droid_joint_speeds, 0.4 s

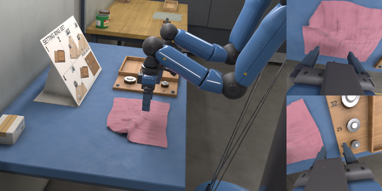R joints -17 8 105 -6 -109 19, 482 -112 96, 11 -6 -99, -7 -100 6, 55. L joints -9 14 100 0 -113 9, 503 150 102, 0 0 -100, 0 -100 0, 94. Torso joints 732. Base. Camera 422 1372 722, 7 -90 -44, -99 -12 8

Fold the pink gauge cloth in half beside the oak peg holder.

[0.00, 0.00, 0.00, 0.00, 0.00, 0.00, 0.42, 0.00, 0.00, 0.00, 0.00, 0.00, 0.00, 0.00, 0.000, -0.023, 0.238, -0.322]
